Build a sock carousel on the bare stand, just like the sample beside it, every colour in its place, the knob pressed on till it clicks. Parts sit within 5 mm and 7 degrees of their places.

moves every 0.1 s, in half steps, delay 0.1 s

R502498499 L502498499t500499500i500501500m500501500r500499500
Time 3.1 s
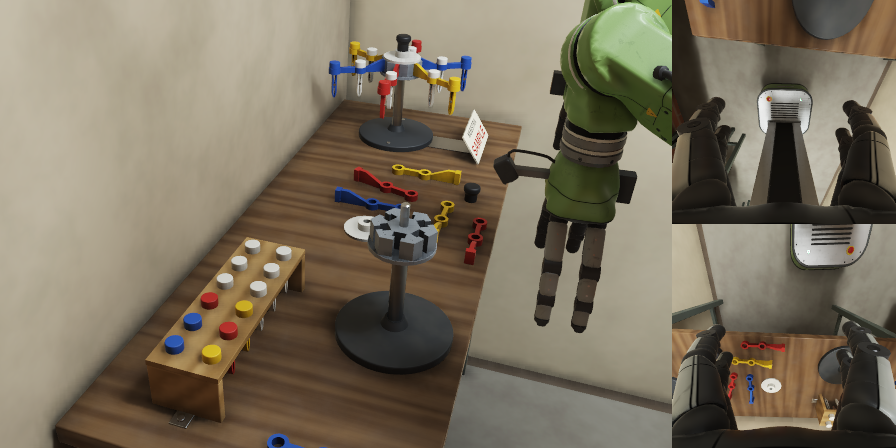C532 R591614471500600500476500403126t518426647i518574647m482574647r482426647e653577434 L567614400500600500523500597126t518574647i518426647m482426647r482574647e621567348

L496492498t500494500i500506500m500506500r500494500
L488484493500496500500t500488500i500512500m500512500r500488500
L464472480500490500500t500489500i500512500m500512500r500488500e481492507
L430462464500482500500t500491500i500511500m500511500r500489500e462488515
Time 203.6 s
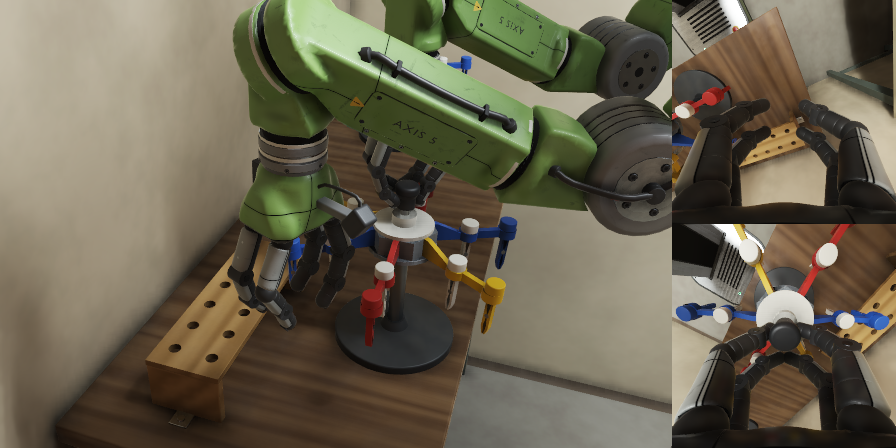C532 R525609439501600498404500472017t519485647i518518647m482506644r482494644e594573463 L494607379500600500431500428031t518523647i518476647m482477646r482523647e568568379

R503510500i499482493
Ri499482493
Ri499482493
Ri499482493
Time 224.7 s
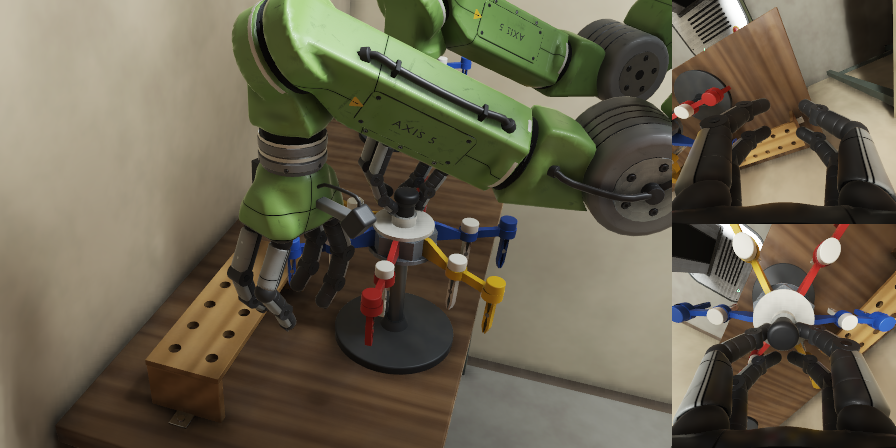C532 R525611439500600500404500472021t518481647i518518647m482510644r482491644e594573463 L494607379500600500431500428031t518523647i518476647m482477646r482523647e567568379

Rt500498500i500502500m500502500r500498500
Rt500497499i500503499m500503500r500497500
R502496503t500492500i500508500m500512502r500488502
R502486503t500490499i500511499m500517502r500483502
R502470503t500493500i500509500m500515502r500484502
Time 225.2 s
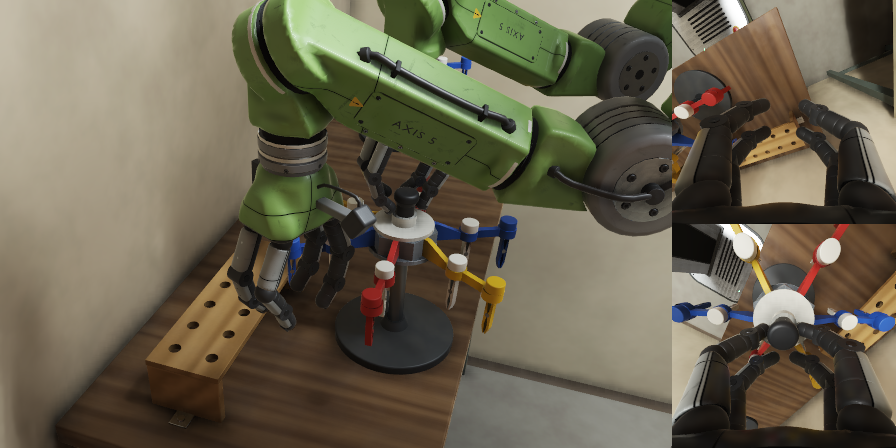C532 R525610439500600500404500472035t518474647i518525647m482519645r482481645e594572463 L494607379500600500431500428031t518523647i518476647m482477646r482523647e567568379

R502452503m500510501
R504450519500498500500t500499500
R508468549500494500500
R510486585500492500500r500499500
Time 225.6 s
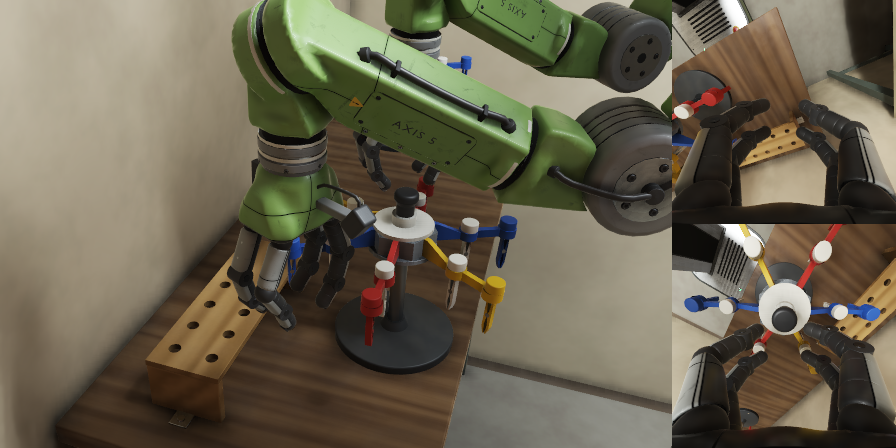C532 R525602443500600500405500470044t518470646i518530647m482529646r482471646e595567464 L494607378500600500431500428031t518523647i518476647m482477646r482523647e567568379

R512496618500488500500
R511498638500486500500m500501500
R513500647502486499500
R514500648502486499500
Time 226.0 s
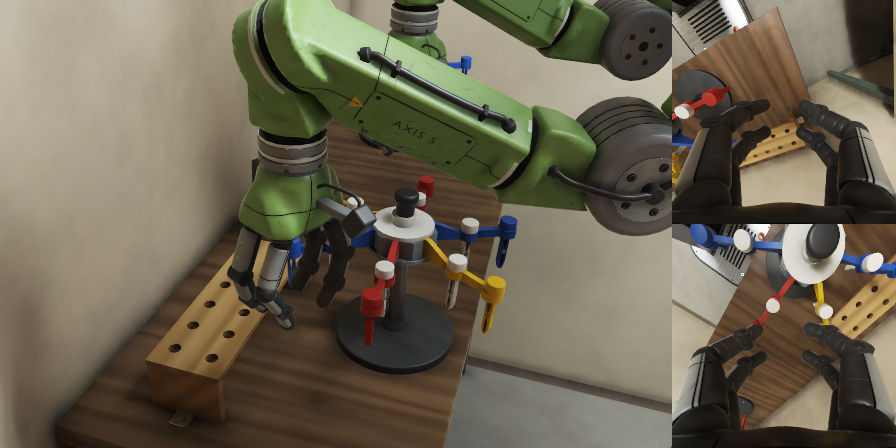C532 R527601470500600499408499462044t518470646i518530647m482529646r482471646e600565472 L494607379500600500431500428031t518523647i518476647m482477646r482523647e567568379

R514500648502484499500
R513500644503484500500
R511498638503486500500
R510506619503488500500
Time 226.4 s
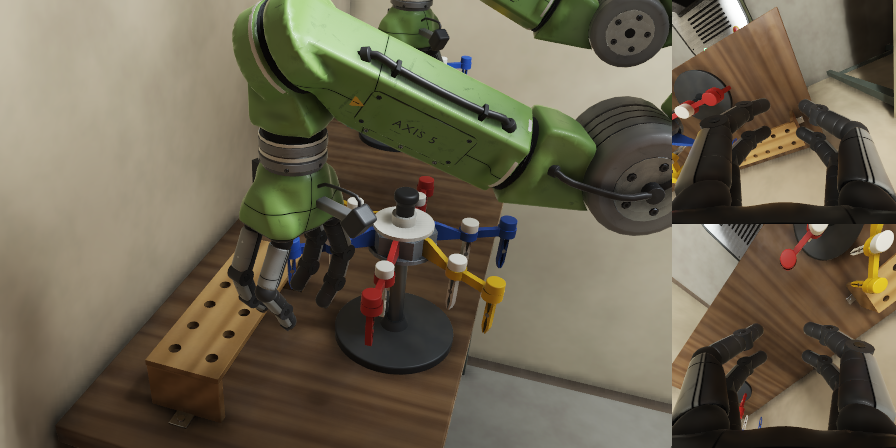C532 R529601499500600499412499452044t518470646i518530647m482530646r482471646e600563480 L494607379500600500431500428031t518523647i518476647m482477646r482523647e567568379

R509518587502492499500
R506526552503494500500
R502524523
R502516506
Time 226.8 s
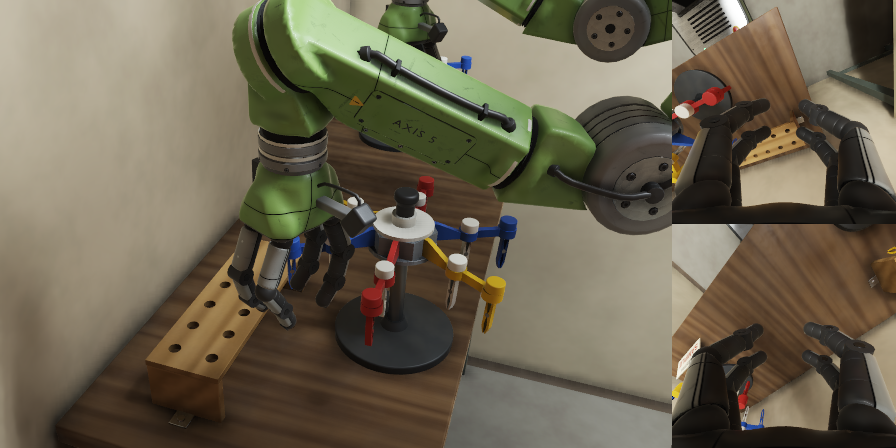C532 R530606512500600499415499448044t518470646i518530647m482530646r482471646e598565483 L494607379500600500431500428031t518523647i518476647m482477646r482523647e567568379

hold
hold
hold
R502500499
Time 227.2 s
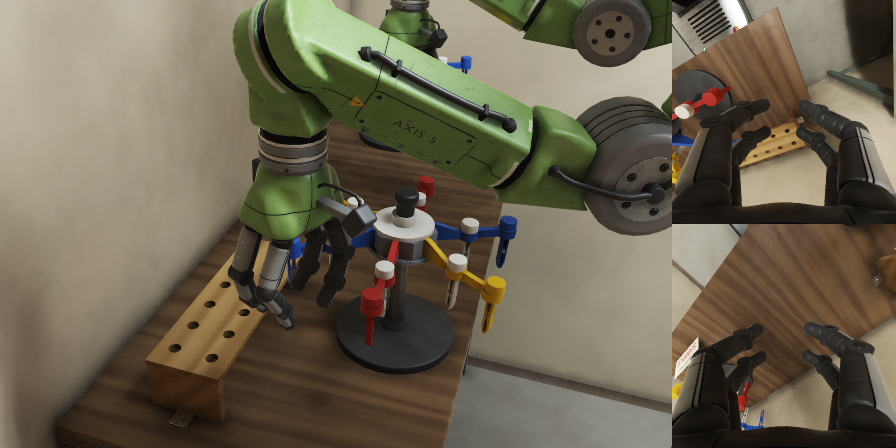C532 R530607512500600500415500448044t518470646i518530647m482530646r482471646e599566483 L494607379500600500431500428031t518523647i518476647m482477646r482523647e567568379

hold
hold
hold
hold
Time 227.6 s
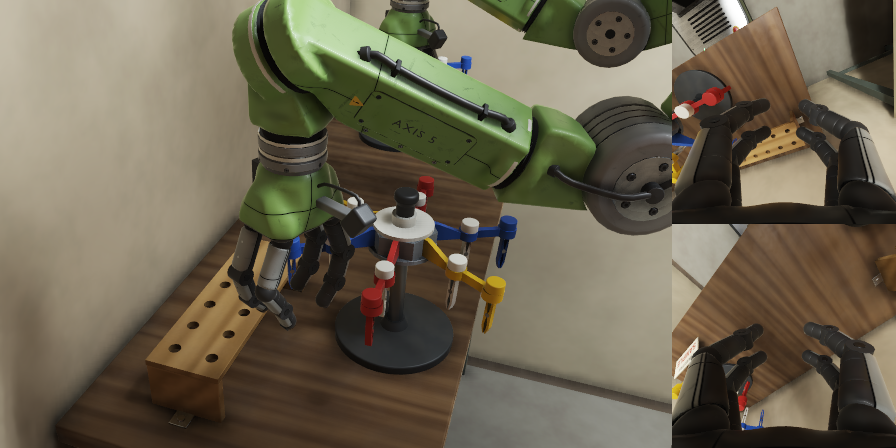C532 R530607512500600500415500448044t518470646i518530647m482530646r482471646e599566483 L494607379500600500431500428031t518523647i518476647m482477646r482523647e567568379

hold
hold
hold
hold
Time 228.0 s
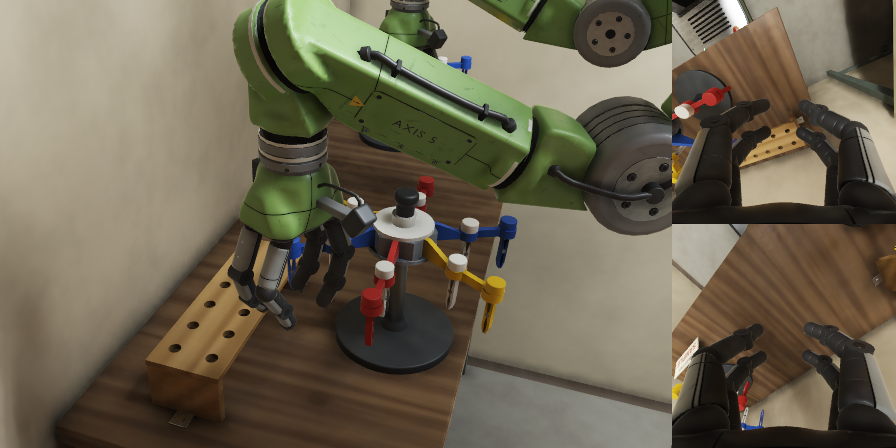C532 R530607512500600500415500448044t518470646i518530647m482530646r482471646e599566483 L494607379500600500431500428031t518523647i518476647m482477646r482523647e567568379

done
